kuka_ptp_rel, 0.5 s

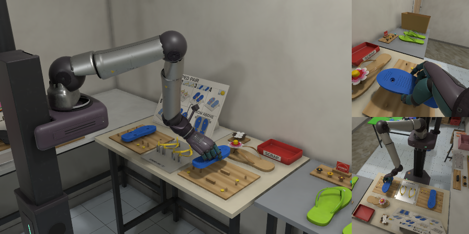R joints 42 77 28 103 41 -59 12, 532 -215 78, 49 0 -87, 0 -100 0, 39, tips 15 10 124, 15 85 125, 7 43 71, -9 41 63, -21 39 57. Torso joints 879. Base. Camera -463 -1082 800, 63 68 -38, 73 -69 -3

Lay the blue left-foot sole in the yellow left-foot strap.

PTP_REL {A1 -11.78, A2 3.39, A3 6.09, A4 1.27, A5 8.34, A6 -11.54, A7 3.78}
GRIP(36.4)
SET_thumb({thumb_x 0.1, thumb_y 1.0, thumb_z 0.0})
